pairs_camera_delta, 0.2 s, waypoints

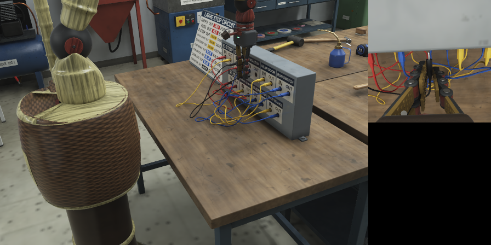R 237 -193 1433, 6 88 47, 36 42 -83, 10. Base. Camera 716, -7 -88 -47

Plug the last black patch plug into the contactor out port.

position x=+4 y=+1 z=+3 rotation rx=+0.1 ry=+0.2 rz=-0.6 grip=-10 | base forward=+0 left=+0 turn_left=+0.0
